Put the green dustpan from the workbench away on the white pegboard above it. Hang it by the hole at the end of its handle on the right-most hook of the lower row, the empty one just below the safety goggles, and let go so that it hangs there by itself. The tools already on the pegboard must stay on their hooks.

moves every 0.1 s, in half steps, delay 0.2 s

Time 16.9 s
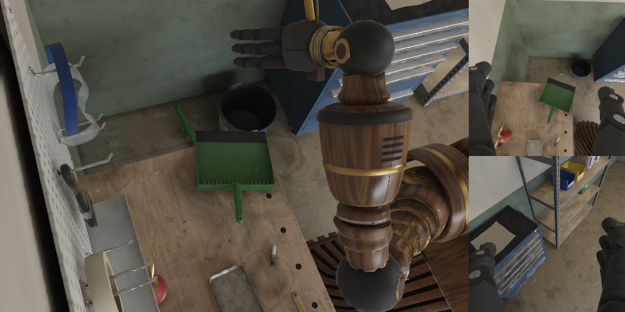C563 R793670473538550578589503455126t500425645i523574647m500574647r477574647e831684383 L543658383471573562593508535126t500576645i523426647m500426647r477426647e576669283

hold
R500504500e500504500 L500504500
R500514500e500514500 L500514500e500514500
R500528500e500528500 L500528500e500528500
R500540500e503546508 L500540500e498542500
R500550500e507570527 L500550498e490554501
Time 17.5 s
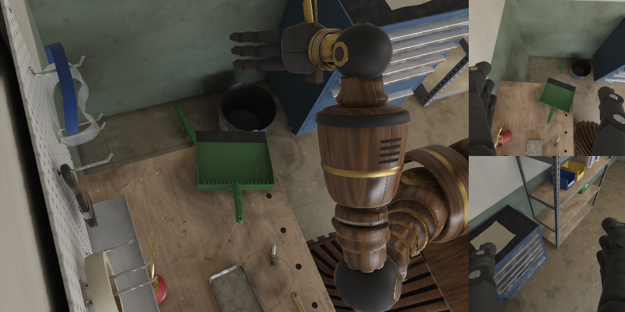C563 R793672472538550578589503455126t500425645i523574647m500574647r477574647e831685383 L543660383471573562593508535126t500576645i523426647m500426647r477426647e576671283

R502550500e505568528 L500548500e490554501
R502542500e501548508 L500542502e498544500
R502538500e500536496 L500538500e502538500
R500538498e499534494 L502538496e504536500
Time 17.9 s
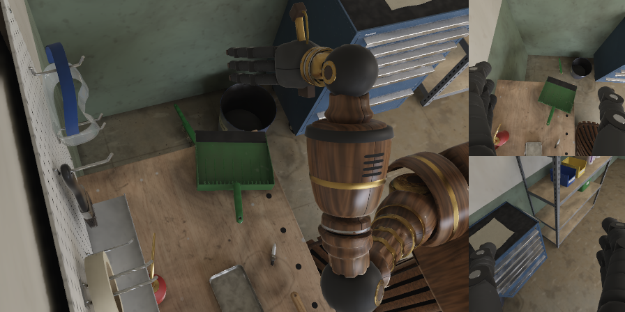C563 R793682473538550578589503455126t500425645i523574647m500574647r477574647e832699388 L542671383471573562593507535126t500576645i523426647m500426647r477426647e574682283

R500540496e500540500 L502540496e500540500
R500538498e500538496 L500538500e502538500
R500540502e500540500 L500540502e500538500
R500540502e500538498 L500538500e502538500
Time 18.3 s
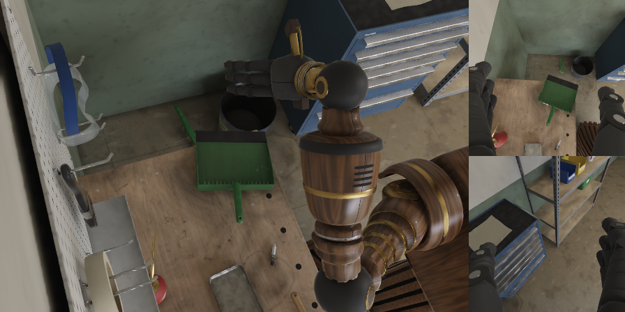C563 R793691472538550578589503455126t500425645i523574647m500574647r477574647e832708388 L543680382471573562593508535126t500576645i523426647m500426647r477426647e574691283

R500536500e499532492 L500536500e504536500
R502528498e495512472 L500528498e510524499
R500516498e493498469 L500516498e512512499
hold
